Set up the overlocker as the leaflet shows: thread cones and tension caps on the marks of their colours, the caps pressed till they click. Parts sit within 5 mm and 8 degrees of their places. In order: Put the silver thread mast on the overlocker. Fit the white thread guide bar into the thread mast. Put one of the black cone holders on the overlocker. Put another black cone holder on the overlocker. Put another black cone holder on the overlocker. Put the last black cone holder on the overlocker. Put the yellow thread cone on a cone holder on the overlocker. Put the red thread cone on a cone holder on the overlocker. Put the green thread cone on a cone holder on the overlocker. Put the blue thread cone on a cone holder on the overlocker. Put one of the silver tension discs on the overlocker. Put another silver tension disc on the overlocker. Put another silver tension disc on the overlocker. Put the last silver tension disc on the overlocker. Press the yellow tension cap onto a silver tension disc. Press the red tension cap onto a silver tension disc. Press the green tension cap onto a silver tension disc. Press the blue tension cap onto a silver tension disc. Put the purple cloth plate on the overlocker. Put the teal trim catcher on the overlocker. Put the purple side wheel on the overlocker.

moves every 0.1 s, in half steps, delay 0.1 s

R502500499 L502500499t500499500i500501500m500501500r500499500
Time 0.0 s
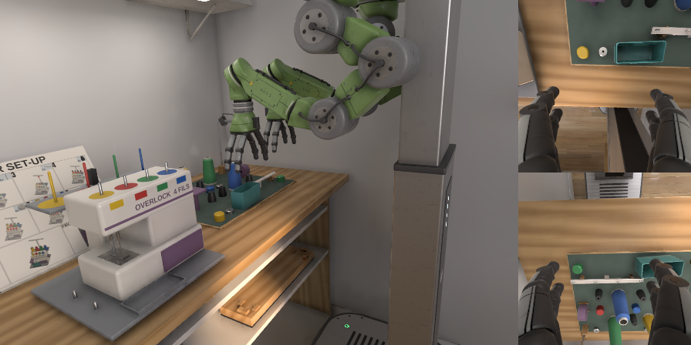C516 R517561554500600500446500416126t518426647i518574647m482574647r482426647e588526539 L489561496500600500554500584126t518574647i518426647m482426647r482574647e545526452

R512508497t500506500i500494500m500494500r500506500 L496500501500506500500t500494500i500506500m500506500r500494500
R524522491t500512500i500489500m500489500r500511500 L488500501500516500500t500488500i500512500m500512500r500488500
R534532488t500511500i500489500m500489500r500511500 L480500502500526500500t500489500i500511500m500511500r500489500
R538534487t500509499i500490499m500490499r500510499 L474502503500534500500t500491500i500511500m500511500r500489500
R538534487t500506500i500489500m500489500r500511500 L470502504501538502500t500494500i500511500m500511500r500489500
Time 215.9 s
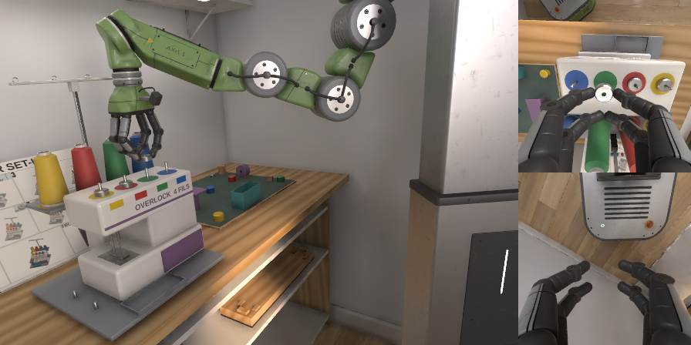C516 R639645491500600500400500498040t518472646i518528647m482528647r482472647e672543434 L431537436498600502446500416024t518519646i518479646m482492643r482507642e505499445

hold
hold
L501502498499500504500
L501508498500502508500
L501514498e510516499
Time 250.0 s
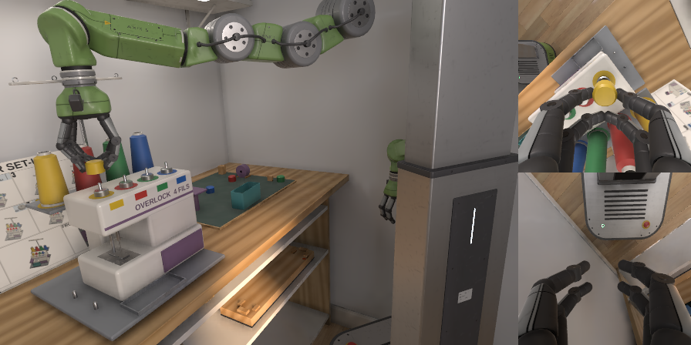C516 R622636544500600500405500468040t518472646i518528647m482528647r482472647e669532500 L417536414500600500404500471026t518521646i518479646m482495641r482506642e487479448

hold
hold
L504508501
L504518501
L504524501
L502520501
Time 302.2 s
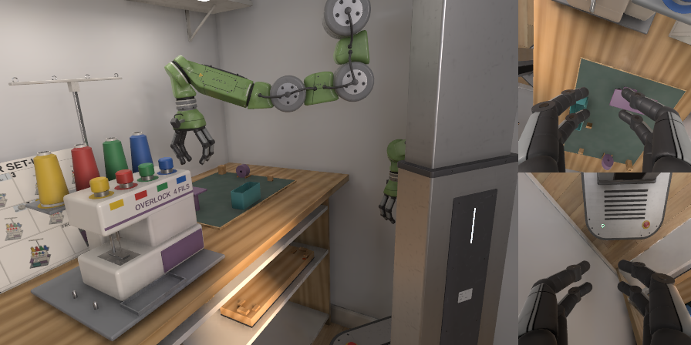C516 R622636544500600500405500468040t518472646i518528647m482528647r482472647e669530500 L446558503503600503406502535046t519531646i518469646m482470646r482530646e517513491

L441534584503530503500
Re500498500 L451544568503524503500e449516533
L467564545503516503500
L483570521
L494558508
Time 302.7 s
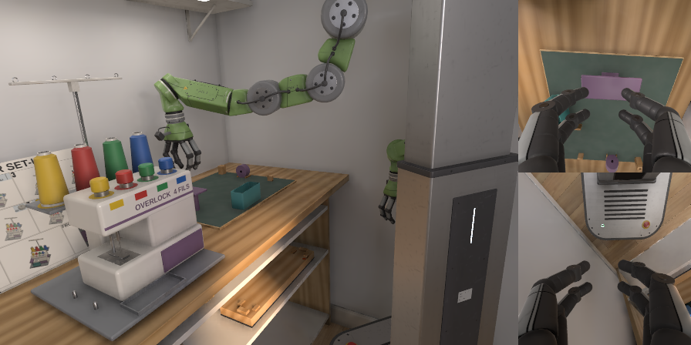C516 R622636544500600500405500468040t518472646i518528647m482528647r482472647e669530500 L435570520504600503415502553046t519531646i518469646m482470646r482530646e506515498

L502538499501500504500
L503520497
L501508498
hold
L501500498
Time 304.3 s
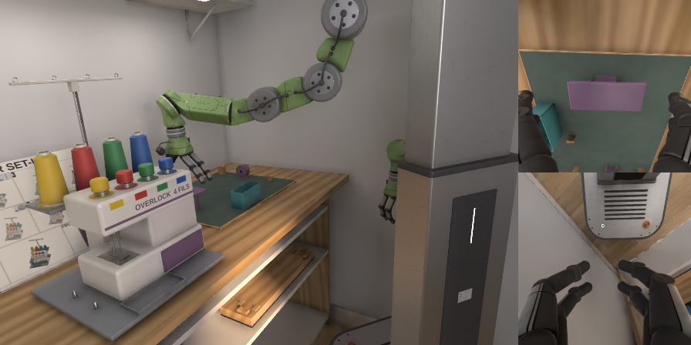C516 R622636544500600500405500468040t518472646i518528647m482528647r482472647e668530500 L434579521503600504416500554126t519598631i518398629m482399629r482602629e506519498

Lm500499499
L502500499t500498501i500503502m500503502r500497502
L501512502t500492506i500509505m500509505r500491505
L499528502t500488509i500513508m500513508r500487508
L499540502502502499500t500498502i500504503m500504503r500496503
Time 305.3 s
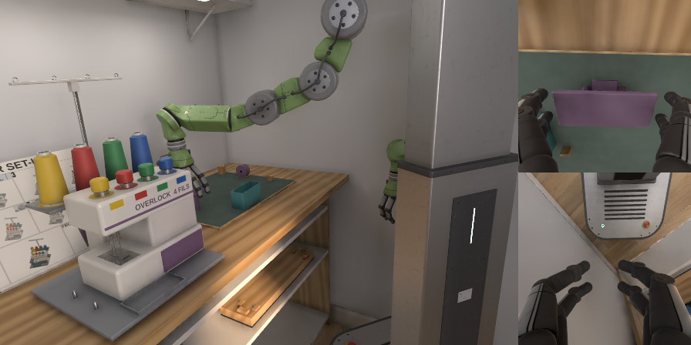C516 R622636544500600500405500468040t518472646i518528647m482528647r482472647e668530500 L433590522504600505416500555126t519589637i518413638m482413638r482587638e505522498

Lt500499501i500499500m500499500r500501500
Li500496498r500504498
Li500492496r500509496
Lt500497502i500504503m500505503r500495503
Lt500490506i500512507m500513507r500487507
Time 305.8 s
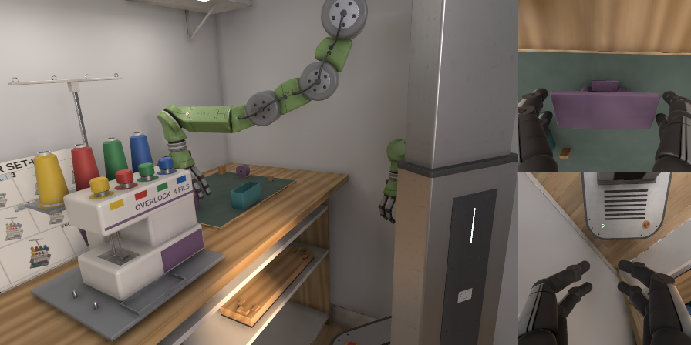C516 R622636544500600500405500468040t518472646i518528647m482528647r482472647e668530500 L433591522503600505416500555126t519588638i518413639m482413639r482588639e505522498

Lt500486508i500513507m500514507r500485507
Li500512504m500512504r500488504
Li500499499m500498499r500502499
Lt500501499i500506502m500505502r500495502
Lt500497500i500513505m500513505r500488505
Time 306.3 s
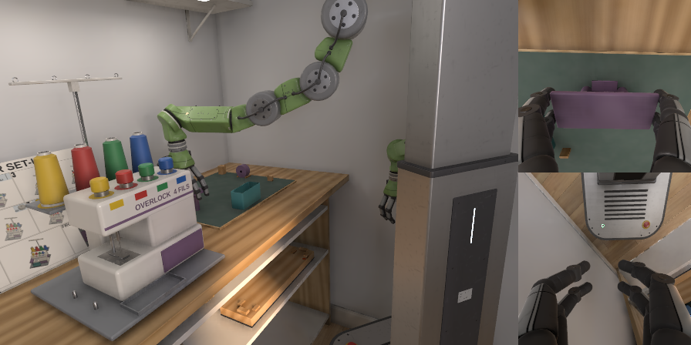C516 R622636544500600500405500468040t518472646i518528647m482528647r482472647e668530500 L433590522503600505416500555126t519578644i518421643m482421643r482579643e506522498

Lt500492502i500521507m500521507r500481506
L502488499i500518506m500518506r500481506
L502464499i500516505
L507434502i500515505m500516505
L523412508
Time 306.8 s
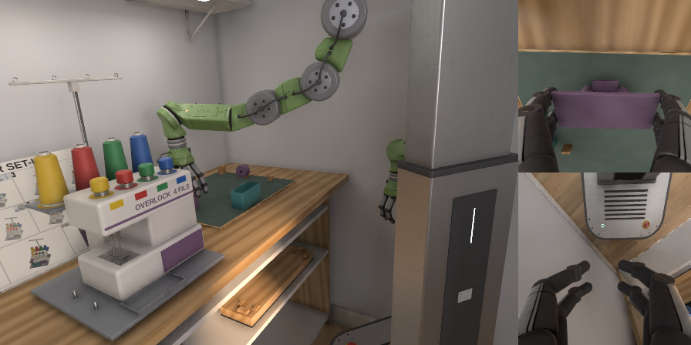C516 R622636544500600500405500468040t518472646i518528647m482528647r482472647e668530500 L433586522503600505416500555126t519578643i518425645m482424645r482578644e506521498

L545410518499502498500
L571428532498504494500
L591456541498504492500
L600480544498506492500
L603494547498506492500
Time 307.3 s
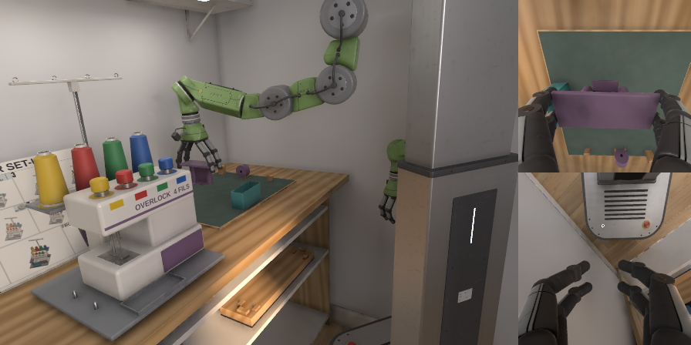C516 R622636544500600500405500468040t518472646i518528647m482528647r482472647e668530500 L451569530505600503418502557126t519578643i518425645m482424645r482578644e519519500

L605500547498506492500
L605500547498506492500
L605500547500506492500
L605500547500504492500
L605500547500506492500t500491503m500515505
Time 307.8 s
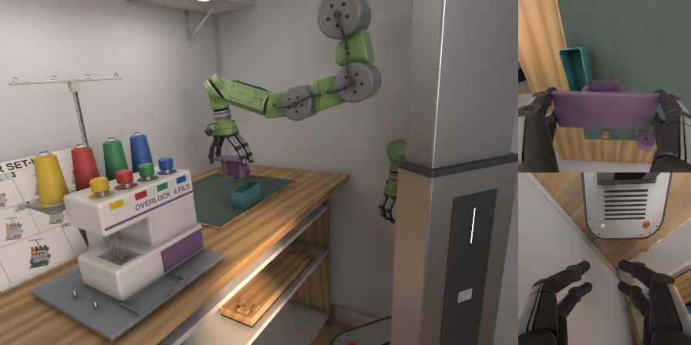C516 R622636544500600500405500468040t518472646i518528647m482528647r482472647e668530501 L478570542510599502421507561126t519578643i518425645m482424645r482578644e535520499

L605500547500506492500e545500498
L606500549500506492500e541502497
L605500547500504492500
L605500547500504492500
L605500547500506492500
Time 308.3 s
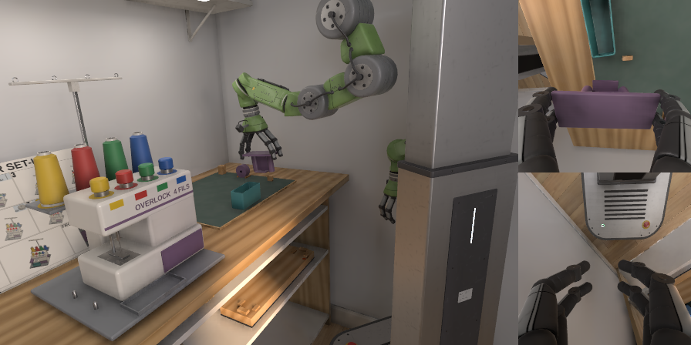C516 R622636544500600500405500468040t518472646i518528647m482528647r482472647e668530501 L501570553515599500424511564126t519578643i518424645m482424645r482578644e544520498

L605500547500506492500
L605500547500506492500
L602500546500506492500
L593500542500504494500
L576500534500504494500
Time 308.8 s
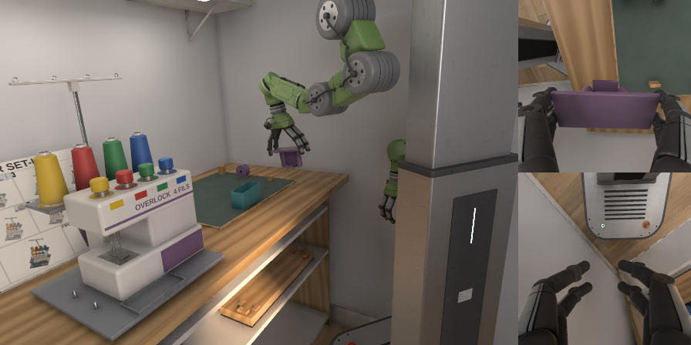C516 R622636544500600500405500468040t518472646i518528647m482528647r482472647e668530501 L530570566520598498428516568126t519578643i518424645m482424645r482578644e552518499

L555500524
L528498511
hold
L501498498
Lt500491504i500514505r500480507
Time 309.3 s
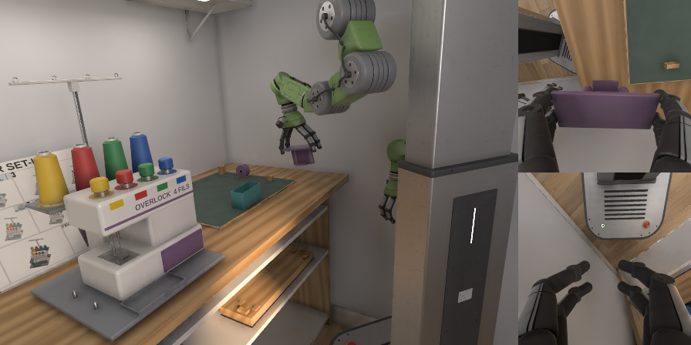C516 R622636544500600500405500468040t518472646i518528647m482528647r482472647e668530501 L537570569522598498430517569126t519578643i518424645m482424645r482578644e553518500

hold
hold
hold
L499500498
hold
hold
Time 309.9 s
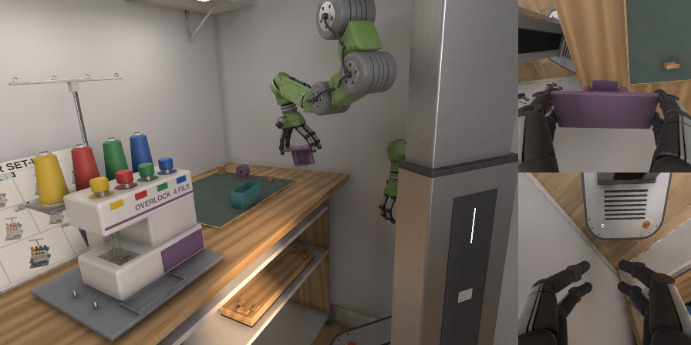C516 R622636544500600500405500468040t518472646i518528647m482528647r482472647e668530501 L537571569522597498430517569126t519578644i518424644m482424645r482578644e552518500

hold
B499501501
B496504504
B490510508
B484517513
B478524518
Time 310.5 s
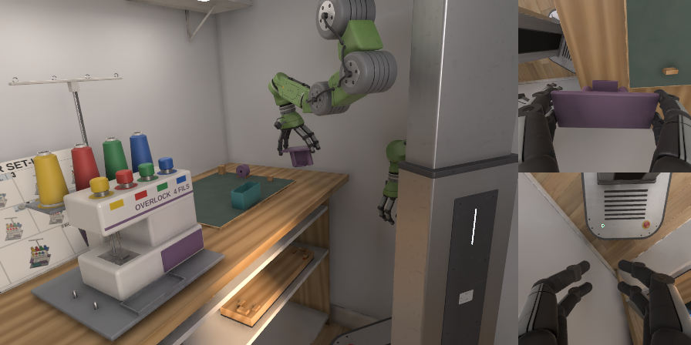C516 R620636542500600500406500466040t518472646i518528647m482528647r482472647e667530499 L535571566522598498429517568126t519578644i518424644m482424645r482578644e551518497

B473529524
B467534528
B462539532
B458543535
B455546538
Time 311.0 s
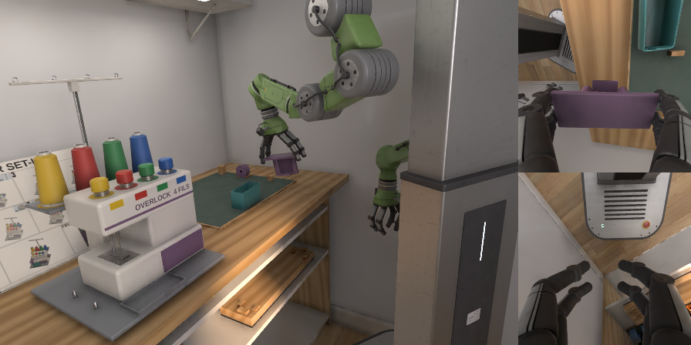C516 R601636518500600500410500456040t518472646i518528647m482528647r482472647e653530480 L514571532522597501422517560126t519578644i518424644m482424645r482578644e538518465

B452548540
B450551542
B448552543
B447553544
B448552544
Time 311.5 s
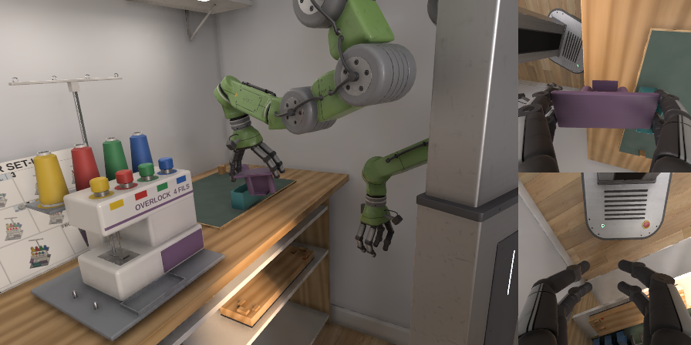C516 R580636482500600500418500443040t518472646i518528647m482528647r482472647e637530452 L492571483522597504414518547126t519578644i518424644m482424645r482578644e526518420

B449552543
L502498501 B450551542
B452549540
B456545537
B460541534
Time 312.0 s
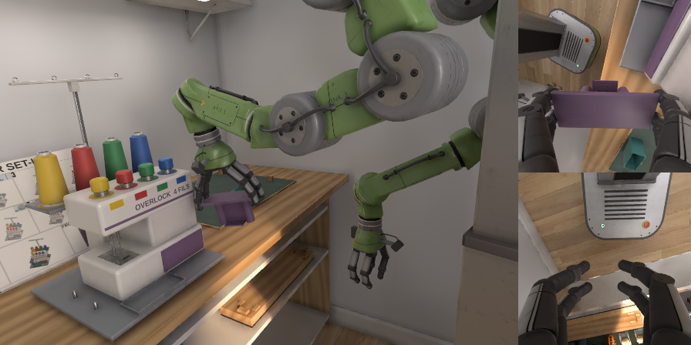C516 R566636447500600500426500433040t518472646i518528647m482528647r482472647e627530429 L478571436521597507408518535126t519578644i518424644m482424645r482578644e521518383

B464537531
B468533527
B474528522
B480521517
B486515512
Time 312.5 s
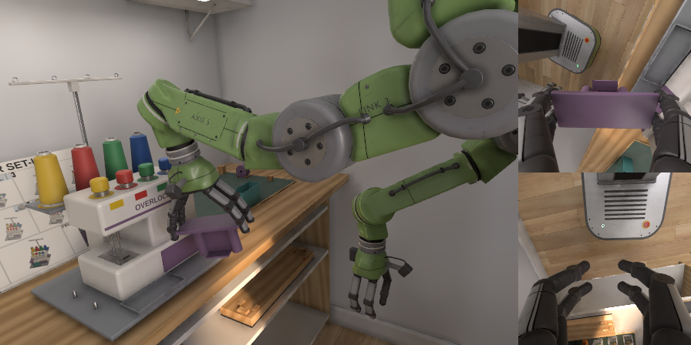C516 R559636420500600501433500425040t518472646i518528647m482528647r482472647e621530405 L473570400520597510405517525126t519578644i518424644m482424645r482578644e520518348

B491509507
hold
hold
hold
hold
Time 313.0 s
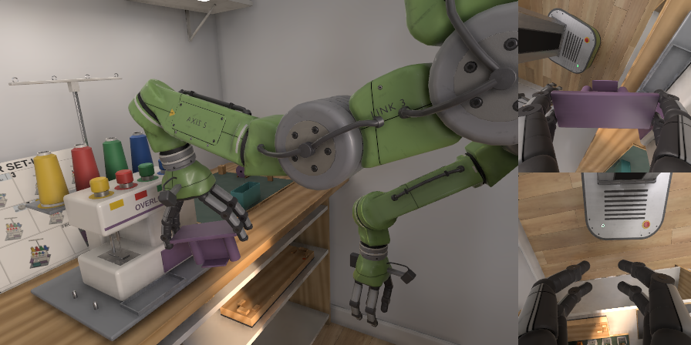C516 R559636417500600500434500425040t518472646i518528647m482528647r482472647e621530402 L472571396520597510405517524126t519578644i518424644m482424645r482578644e521518344

hold
hold
hold
hold
hold
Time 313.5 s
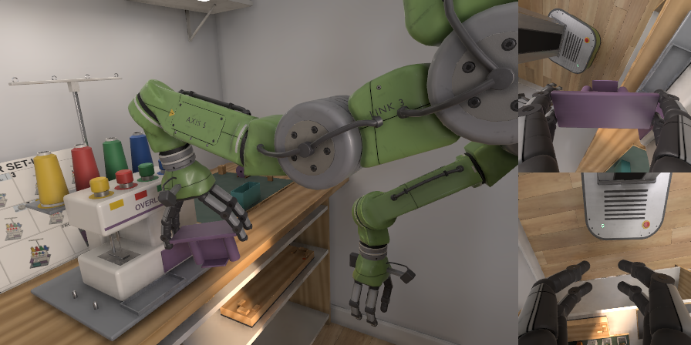C516 R559636417500600500434500425040t518472646i518528647m482528647r482472647e621530403 L472571396520597510405517524126t519578644i518424644m482424645r482578644e521518344

L480498483498504501500
L457498460494510500500
L433500440492514500500
L420502431492516502500t500490503m500514505
L410508432498516507500
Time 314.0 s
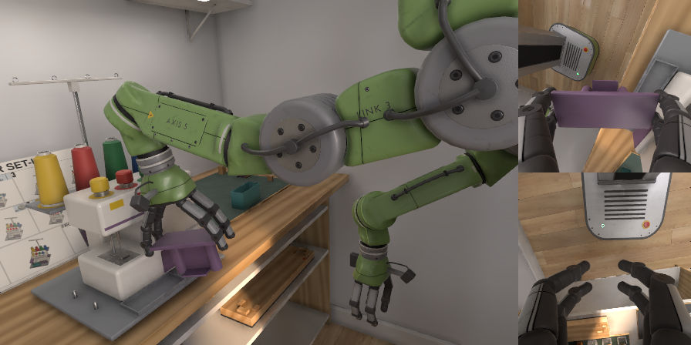C516 R559636417500600500434500425040t518472646i518528647m482528647r482472647e621530403 L460571385521598503407519532126t519577644i518424644m482424645r482577644e514517345

L404514440505516511500
L402524455515514516500
L400528470521512523500
L399530489522512525500
L395524509517512522500
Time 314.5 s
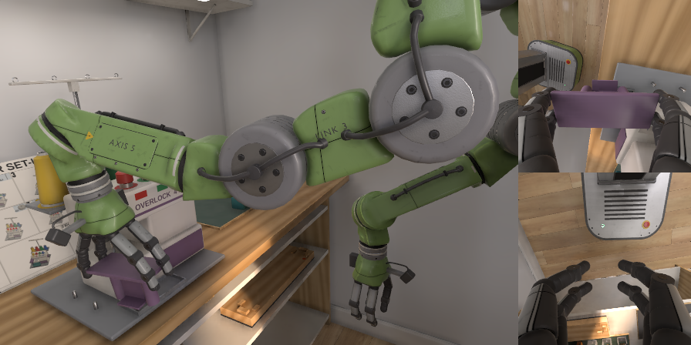C516 R559636417500600500434500425040t518472646i518528647m482528647r482472647e621530403 L434578376509599514410502544126t519577644i518423644m482423645r482577644e501524344

L395512534505510517500
L398500552493510512500
L406492564486510508500
L416488563485510504500
L440494551487506504500
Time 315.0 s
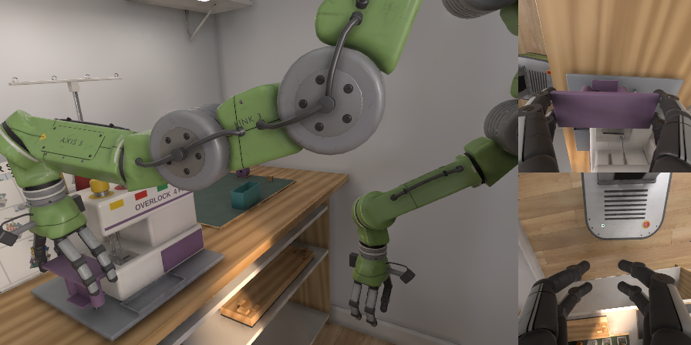C516 R558636417500600500434500425040t518472646i518528647m482528647r482472647e621530403 L408579388504600508415499553126t519577644i518423644m482423645r482577644e478514355

L463500531493504504500
L485504515497502503500
L497502505
Lm500516505r500481506
L502502501
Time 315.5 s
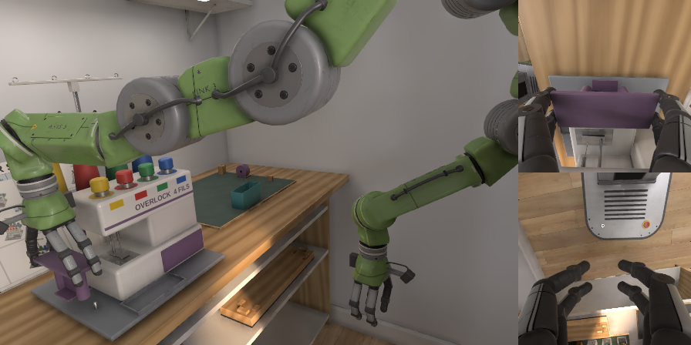C516 R559636417500600500434500425040t518472646i518528647m482528647r482472647e621530403 L403580392503600504416501555126t519577644i518423644m482423645r482577644e472509359

hold
hold
hold
L504496499
L506496500
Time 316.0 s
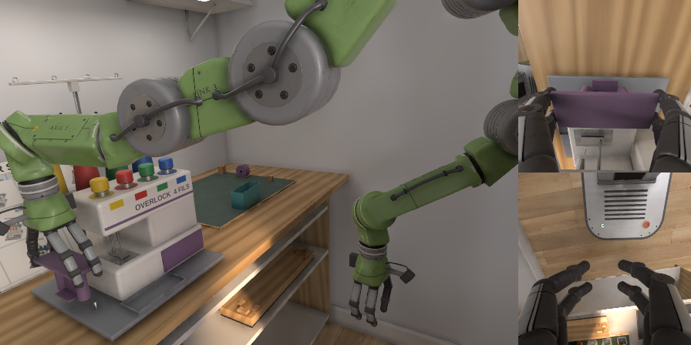C516 R559636417500600500434500425040t518472646i518528647m482528647r482472647e621530403 L403581392503600504416500555126t519577644i518423644m482423644r482577644e472509359

L515498508
L521502517502500499500
L518504513
L510504505
L502504501502500499500
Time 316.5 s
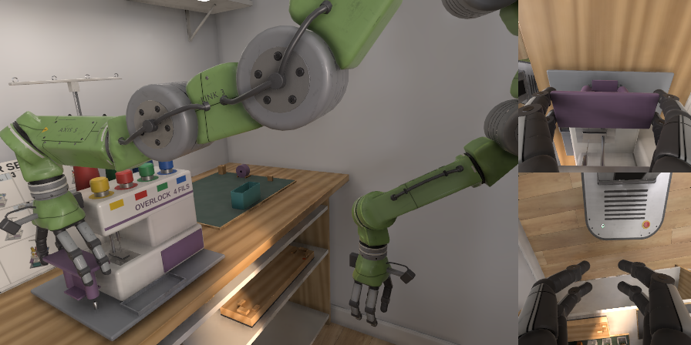C516 R559636417500600500434500425040t518472646i518528647m482528647r482472647e621530403 L406582395503600505416500555126t519577644i518423644m482423644r482577644e474511360

L502504499
hold
hold
hold
hold
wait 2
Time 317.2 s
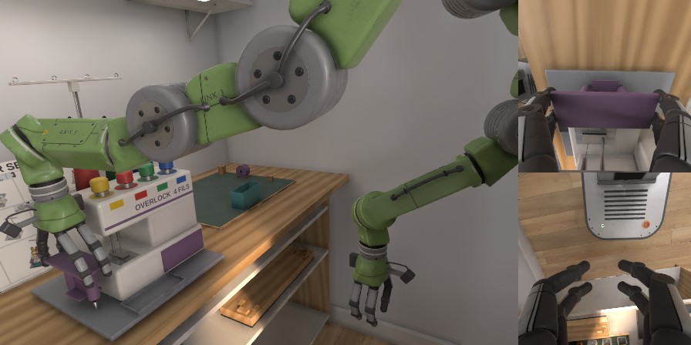C516 R559636417500600500434500425040t518472646i518528647m482528647r482472647e621530403 L406583395504600506416500555126t519577644i518423644m482423644r482577644e474511360

hold
L504496499
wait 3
L502506499
L501512498
L501514498i500516506r500482506
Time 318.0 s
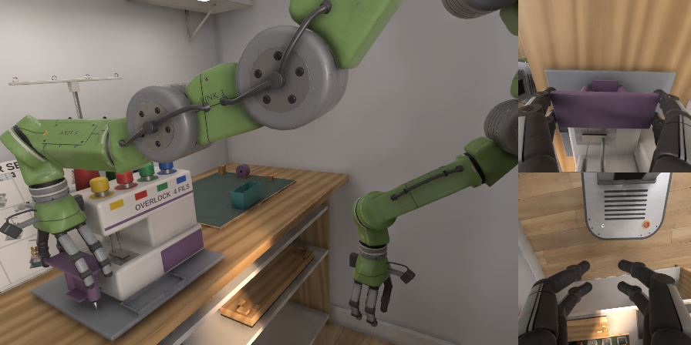C516 R559636417500600500434500425040t518472646i518528647m482528647r482472647e621530403 L406584394504600506416500555126t519577644i518423644m482423644r482577644e474512360

L502510499
L502510499
L504512499
L504514499
L504512499
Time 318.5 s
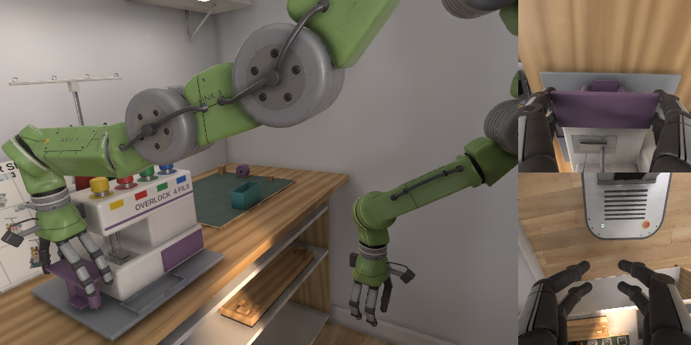C516 R559636417500600500434500425040t518472646i518528647m482528647r482472647e621530403 L406588394504600506416500555126t519577644i518423645m482424645r482577644e474512360

L504506499
hold
L504498499
hold
Lt500493503i500512504m500512504r500487505
Lt500498501i500504502m500504502r500496502
Lt500501500i500499500m500499500r500501500
Lt500501499i500499499m500499499r500500499
Lt500501499i500499499m500499499r500501499
Lt500502499i500498499m500498499r500501499
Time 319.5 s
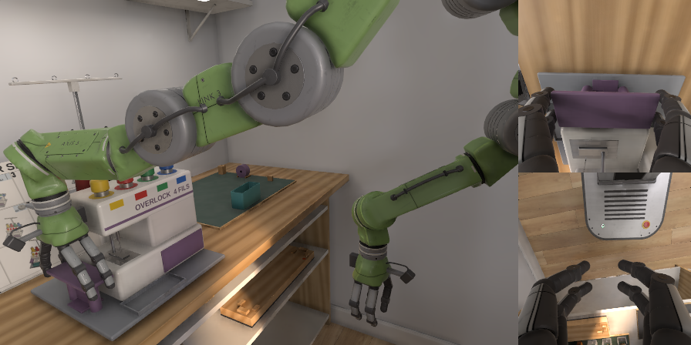C516 R559636417500600500434500425040t518472646i518528647m482528647r482472647e621530403 L406589394504600506416500555126t519579642i518421643m482422644r482580643e474513360

Lt500506496i500494496m500493496r500505496
Lt500506496i500494496r500507495
Lt500504498r500506497
Lr500502500
Lm500499499
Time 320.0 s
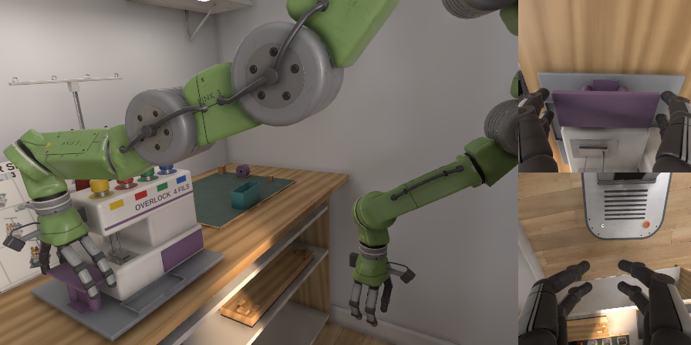C516 R559636417500600500434500425040t518472646i518528647m482528647r482472647e621530403 L406589394504600506416500555126t519586639i518415639m482415640r482587639e474512360

Li500499500r500499501
L502494499
L505474496
L511450488498498499500
L532440466494494493500
L551440444490490488500
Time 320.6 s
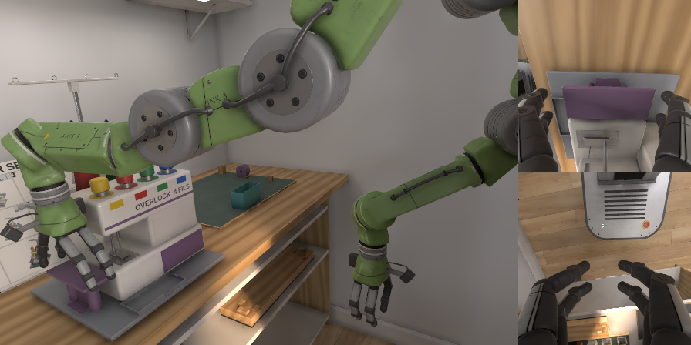C516 R559636417500600500434500425040t518472646i518528647m482528647r482472647e621530403 L408581392505600504415502553126t519586639i518414639m482415639r482586640e476513358

L566444433490488488500
L571442436491484490500
L578438444495480495500
L580434458497474503500
L585434469502470508500
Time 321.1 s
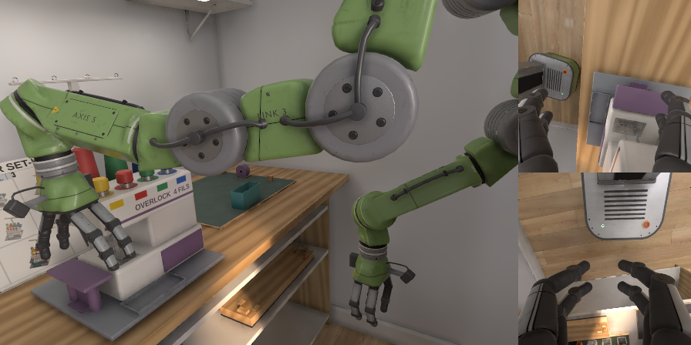C516 R559636417500600500434500425040t518472646i518528647m482528647r482472647e621530403 L424567378508600500409507541126t519586639i518414639m482414639r482586640e489514351

L592440480504468507500
L598462487505466503500e591502470
Re500500500 L601492496503464497500e580520475
Re500498500 L595526504501466489500e565528479
L584550509498470484500
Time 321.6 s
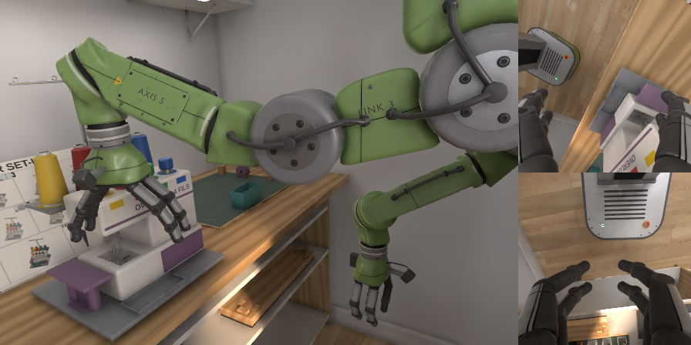C516 R559636417500600500434500425040t518472646i518528647m482528647r482472647e621530403 L448558374501600505401501512126t519586639i518414639m482414639r482586640e513516342

L565554510498478484500
L549544511498486486500
L527524507500492492500
L511510501
hold
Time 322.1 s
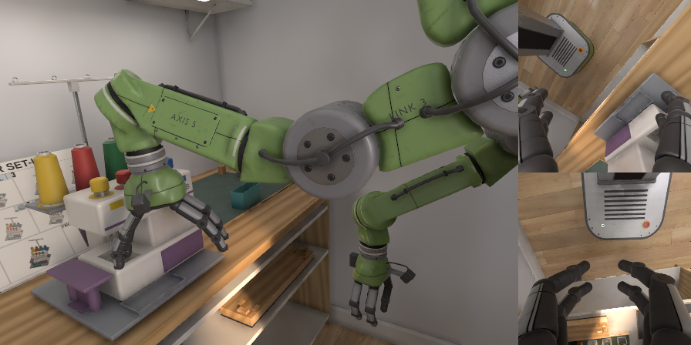C516 R559636417500600500434500425040t518472646i518528647m482528647r482472647e621530403 L461568376510599505401511497126t519586639i518414639m482414639r482586640e522520339

hold
L502498499
hold
B501497499
B504490495
B508478491
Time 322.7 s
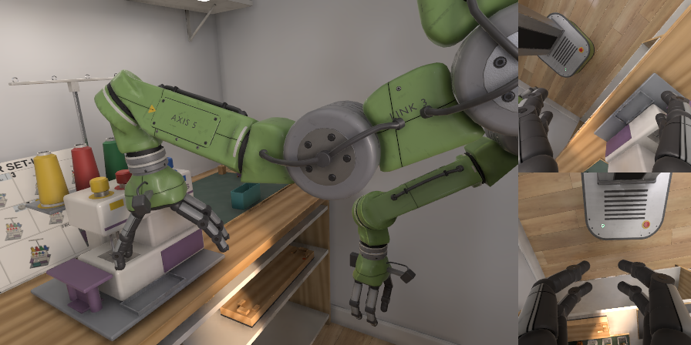C516 R559636418500600500434501425040t518472646i518528647m482528647r482472647e621530404 L462568377511599505401511498126t519586639i518414639m482414639r482586640e523520341

B512467486
B516456481
B519448477
B521441474
B522438473
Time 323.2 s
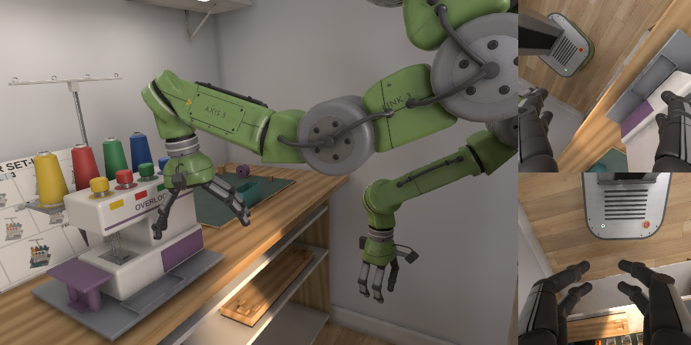C516 R573636443500600500429500430040t518472646i518528647m482528647r482472647e634530423 L473568409511599504401511505126t519586639i518414639m482414639r482586640e531519368

B523436472
B523437473
B521441474
B519446476
B516455480
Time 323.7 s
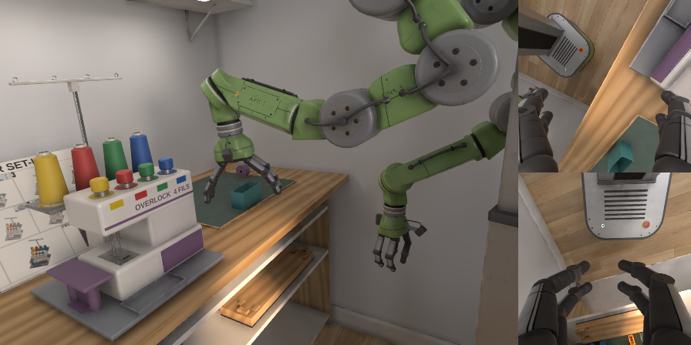C516 R594636474500600500422500437040t518472646i518528647m482528647r482472647e653530449 L491568451511599502402511514126t519586639i518414639m482414639r482586640e545520403

B514464484
B509475489
B505487494
hold
hold
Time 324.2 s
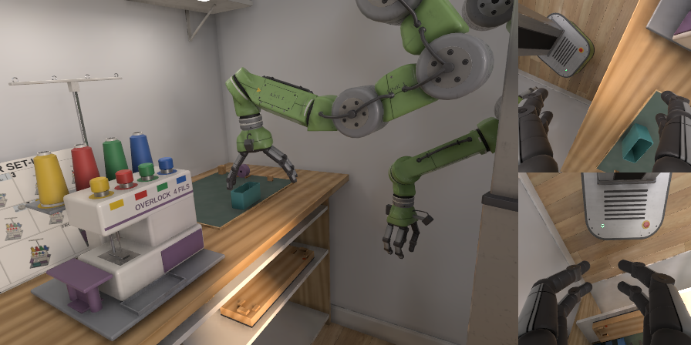C516 R603636485500600500420500440040t518472646i518528647m482528647r482472647e660530458 L499568465511599502402511518126t519586639i518414639m482414639r482586640e551520416

hold
hold
hold
L504498507500498500500i500502501m500499499r500497501
L499502517498490501500t500495503i500507504m500503502r500492504
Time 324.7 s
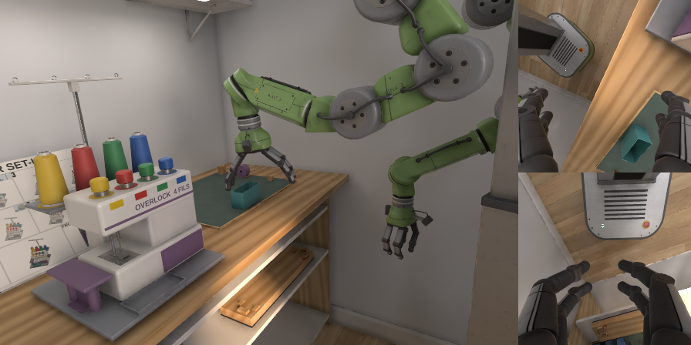C516 R602636485500600500420500440040t518472646i518528647m482528647r482472647e660530458 L499568465512599502402511517126t519586639i518414640m482414639r482586640e551519416

L492504531496482501500r500493504
L488508547497472503500r500496503
L487508558497464503500t500498502i500503502m500503502r500497502
L487508564497462503500t500498501m500503502r500498501
Re500498500 L486508568497462503500t500497502m500503502e470502542
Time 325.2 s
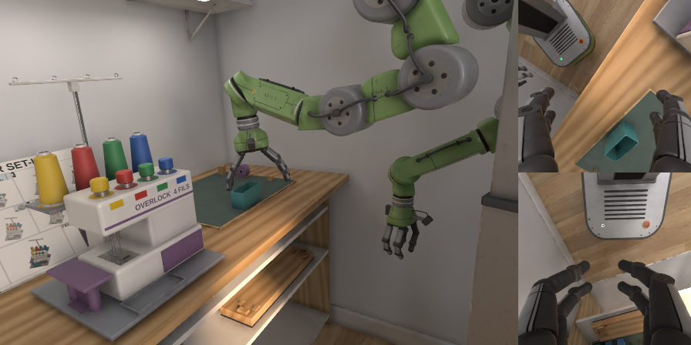C516 R602636485500600500420500440040t518472646i518528647m482528647r482472647e660530458 L496570477510600501401510491126t519580643i518421644m482419642r482578644e545518424

L486508568497462505500m500503502
L488508566497460505500t499500500i500503501m500501500r500498501
L488508566499460504500t500496502i500509504m500507503r500491504
L488508566499460504500t499500500i500501501m500499500r500501500
L486508566499462504500t500496502i500506502m500505503r500495502
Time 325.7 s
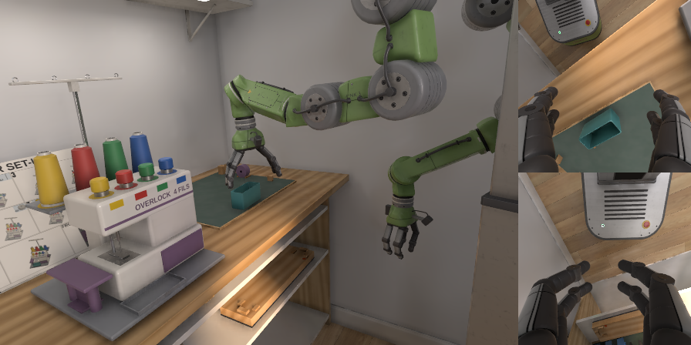C516 R602636485500600500420500440040t518472646i518528647m482528647r482472647e660530458 L492572493507600501408506461126t519577645i518426646m482423644r482574646e539517433

L486508566499462504500t500501499i500496498m500499500r500504498
L488508566499462504500i500496498
L487508564499460504500
L487508564500460506500t500501500
L485508565500460506500
